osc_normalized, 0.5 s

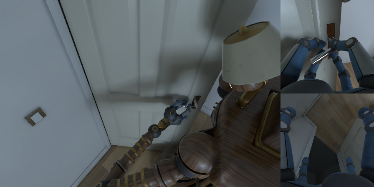R 545 -757 954, -5 2 -100, -5 100 2, 195, tips 0 -110 179, 109 0 179, 0 109 179, -109 0 179. L 255 -146 1021, -25 -97 5, -70 22 68, 23, tips 0 22 180, 20 0 179, 0 -21 179, -21 0 179. Camera 132 536 1943, 37 -50 -79, -80 -59 0

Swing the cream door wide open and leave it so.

[0.000, 0.000, 0.000, 0.000, 0.000, 0.000, -1.00, 0.000, 0.000, 0.000, 0.000, 0.000, 0.000, 0.000, 0.000, 0.000, 0.000, 0.000, 0.000, -0.011, 0.026, 0.001, 0.001, 0.009, -0.010, 0.91, 0.000, -0.007, -0.005, 0.000, 0.000, 0.000, 0.000, 0.000, 0.000, 0.000, 0.000, 0.000]
